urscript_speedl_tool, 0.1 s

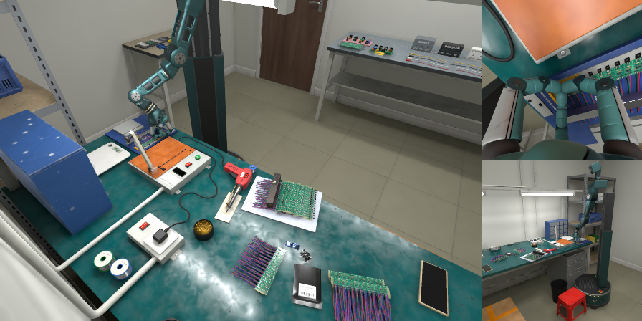R -405 792 1096, 3 100 4, -100 3 6, 2, tips 0 -9 136, 7 4 137, -9 5 136. Base. Camera 1560, 0 66 75, 100 0 0

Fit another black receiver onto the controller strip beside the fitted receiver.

speedl(in_tool([-0.003, -0.003, -0.008, 0.00, 0.00, 0.00]), a=5)
rq_move(255)
set_thumb([0.000, 0.000, 0.000])
set_index([0.000, 0.000, 0.000])
set_middle([0.000, 0.000, 0.000])
set_base([0.000, 0.000, 0.00])
